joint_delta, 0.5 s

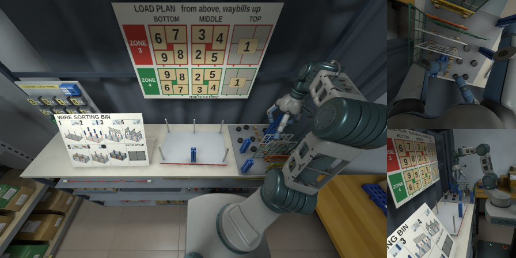R joints 58 -39 8 92 -2 80 -81, 487 -260 1068, 0 1 -100, 46 89 0, 34, tips 0 -27 158, 124 0 138, 0 27 157, -124 0 138. Torso joints 581. Base. Camera 17 165 1550, 65 2 -76, 2 -100 0

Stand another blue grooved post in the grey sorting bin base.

R499530542445525512467501t500500500i500500500m500500501r500500500
